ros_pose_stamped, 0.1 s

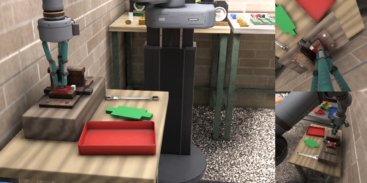R 598 -319 151, -1 0 -100, 100 6 -1, 18. Base. Camera 1583 81 521, -92 -14 -37, -14 99 -1
pose: {position: {x: 0.5977, y: -0.3186, z: 0.1510}, orientation: {x: -0.685, y: -0.728, z: 0.005, w: 0.003}}
gripper: {position: 0.0181}
base: {forward: 0.0000, left: 0.0000, turn_left: 0.000}

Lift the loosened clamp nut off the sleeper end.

pose: {position: {x: 0.6018, y: -0.3185, z: 0.1610}, orientation: {x: -0.717, y: -0.698, z: 0.005, w: 0.003}}
gripper: {position: 0.0122}
